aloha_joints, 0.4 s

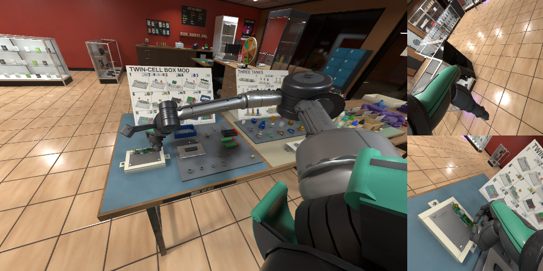R joints 121 58 -120 118 56 -59 75, 535 -195 36, 5 1 -100, 100 -4 5, 0, tips 17 36 106, 19 56 108, 7 44 72, -10 41 65, -21 40 59. L joints 109 68 -61 106 69 -112 58, 477 359 298, 0 0 -100, -85 -53 0, 96, tips 15 12 123, 21 -106 124, 4 -106 125, -13 -107 122, -28 -104 102. Torso joints 233. Base. Head -40 30. Camera 130 -59 400, 59 -56 -59, -64 -76 9
[1.905, 1.182, -1.059, 1.852, 1.199, -1.946, 1.009, 1.00, 0.015, 0.012, 0.123, 0.021, -0.106, 0.124, 0.004, -0.106, 0.125, -0.013, -0.107, 0.122, -0.028, -0.104, 0.102, 2.106, 1.009, -2.094, 2.061, 0.976, -1.022, 1.314, 0.00, 0.017, 0.036, 0.106, 0.019, 0.056, 0.108, 0.007, 0.044, 0.072, -0.010, 0.041, 0.065, -0.021, 0.040, 0.059, 0.233, 0.000, 0.000, 0.000, -0.704, 0.522]

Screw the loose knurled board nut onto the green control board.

[1.905, 1.182, -1.059, 1.852, 1.199, -1.946, 1.009, 1.00, 0.015, 0.012, 0.123, 0.021, -0.106, 0.124, 0.004, -0.106, 0.125, -0.013, -0.107, 0.122, -0.028, -0.104, 0.102, 2.105, 1.007, -2.095, 2.062, 0.973, -1.022, 1.317, 0.04, 0.019, 0.033, 0.105, 0.018, 0.061, 0.108, 0.007, 0.044, 0.072, -0.010, 0.041, 0.064, -0.021, 0.040, 0.059, 0.233, 0.000, 0.000, 0.000, -0.703, 0.523]
